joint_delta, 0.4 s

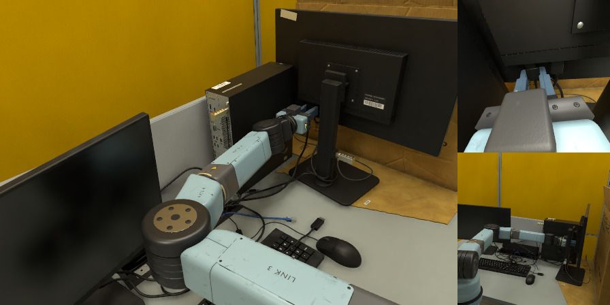R joints -18 90 -85 93 -12 11 101, 822 -520 209, 8 -100 -4, -100 -8 3, 25. Camera 290 286 666, 65 -54 -53, -68 -72 -9

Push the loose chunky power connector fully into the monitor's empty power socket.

R499522480504508485516475
